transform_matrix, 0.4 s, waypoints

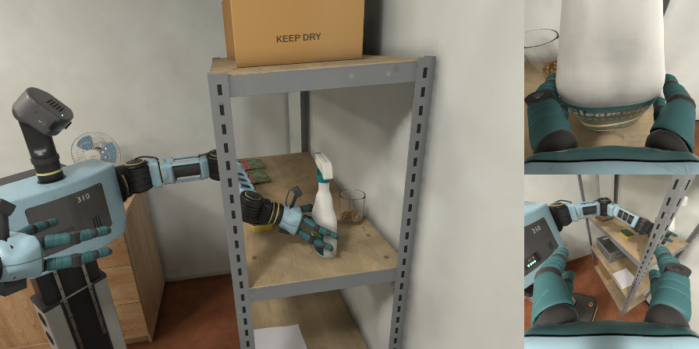R 446 -112 250, -24 94 -26, 97 26 3, 112, tips 19 -66 131, 19 66 131, -19 66 131, -19 -66 131. L 667 416 69, 72 59 -36, 63 -78 0, 112, tips 18 72 128, 19 -72 128, -19 -72 128, -19 72 128. Camera 1034 -300 548, -59 72 -37, 79 61 -7
right matrix: -0.097 0.966 -0.239 0.446 0.240 0.256 0.937 -0.112 0.966 0.033 -0.256 0.250; gripper: 0.112; thumb: 0.019 -0.066 0.131; index: 0.019 0.066 0.131; middle: -0.019 0.066 0.131; ring: -0.019 -0.066 0.131
left matrix: 0.282 0.630 0.723 0.667 0.230 -0.777 0.586 0.416 0.931 0.001 -0.364 0.069; gripper: 0.112; thumb: 0.018 0.072 0.128; index: 0.019 -0.072 0.128; middle: -0.019 -0.072 0.128; ring: -0.019 0.072 0.128

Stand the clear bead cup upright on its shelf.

right matrix: -0.098 0.966 -0.239 0.446 0.240 0.256 0.937 -0.111 0.966 0.034 -0.257 0.250
left matrix: 0.291 0.626 0.723 0.623 0.233 -0.780 0.581 0.388 0.928 -0.001 -0.373 0.094; middle: -0.019 -0.073 0.127
